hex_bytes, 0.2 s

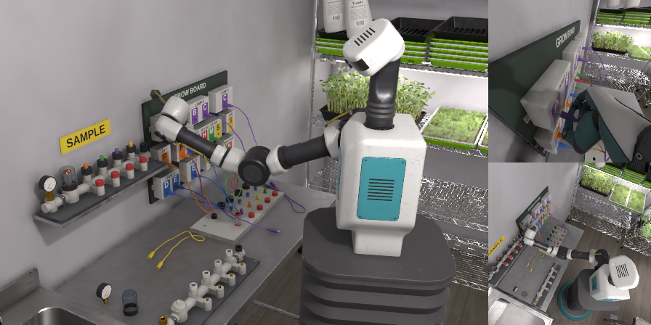R -252 655 1681, -45 85 28, 54 1 84, 0, tips 17 35 106, 19 56 108, 6 45 62, -10 43 56, -22 42 51. Base. Camera 975, 0 40 92, 100 0 0

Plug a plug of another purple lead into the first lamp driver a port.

80E7FE7E6800800800FF37FF7E88198028188178008008008017FF7F2800800800800800800
